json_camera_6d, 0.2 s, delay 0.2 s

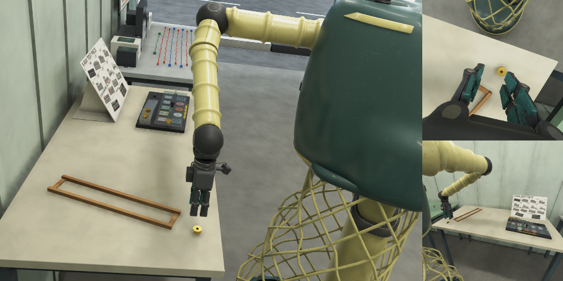R -38 198 1186, -13 86 49, 7 50 -87, 45. Base. Camera 835, 13 -87 -48
{"arm": {"position": [-0.038, 0.198, 1.186], "rotation": [0.989, 0.077, 0.126, 0.071, 0.496, -0.865], "gripper": 0.045}, "base": [0.000, 0.000, 0.000]}

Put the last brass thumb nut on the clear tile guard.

{"arm": {"position": [-0.036, 0.221, 1.171], "rotation": [0.974, 0.025, 0.227, 0.184, 0.497, -0.848], "gripper": 0.045}, "base": [0.000, 0.000, 0.000]}
